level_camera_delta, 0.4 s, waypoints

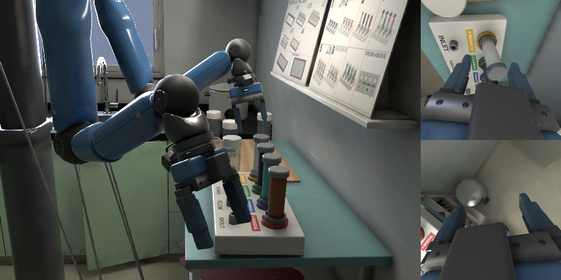R 29 308 546, 36 88 -30, -63 0 -78, 94. L 132 281 1102, 22 95 -22, 96 -25 -12, 66. Base. Camera 486, 1 28 96, 100 -2 0

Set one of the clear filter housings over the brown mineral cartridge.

R500500500 L475503540530540486500 B500500500
